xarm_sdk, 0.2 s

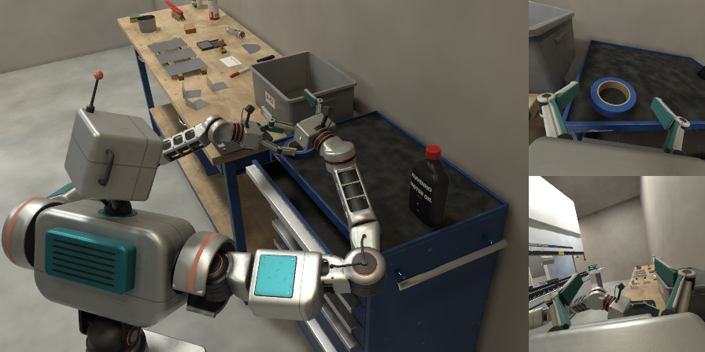R 659 -298 1246, 53 79 30, 83 -56 1, 144. L 806 -252 1013, 53 -76 -37, -82 -57 0, 144. Camera -639 -811 1943, 75 35 -57, 37 -93 -8
right.set_servo_cartesian([658.6, -298.4, 1246.1, 1.2, -72.3, -125.1])
right.set_gripper_position(849)
left.set_servo_cartesian([806.2, -252.1, 1013.1, 179.7, -68.3, -54.6])
left.set_gripper_position(850)

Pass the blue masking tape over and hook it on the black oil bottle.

right.set_servo_cartesian([658.7, -298.2, 1246.1, 1.3, -72.3, -125.1])
left.set_servo_cartesian([809.0, -255.3, 1009.7, 179.7, -68.3, -54.6])
